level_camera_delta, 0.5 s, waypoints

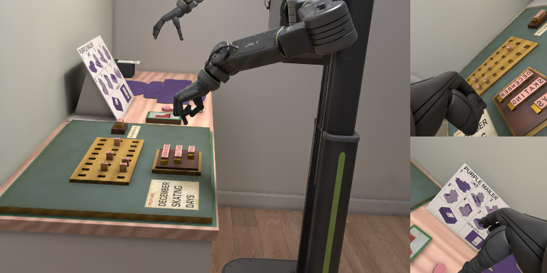R -125 243 2006, 0 100 0, -100 0 0, 81, tips 13 -10 103, 18 89 104, 3 90 105, -11 90 102, -24 88 86. L -29 379 1327, 0 100 0, 100 0 -1, 0, tips 18 -37 67, 15 -39 104, 5 -37 62, -8 -34 56, -18 -33 50. Base. Camera 1343, 2 30 95, 100 -6 0

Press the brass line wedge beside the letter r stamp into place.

R500500500500500500500 L512487498500500500500t501499501i500499500m500500500r500500500l500500500 B500500500
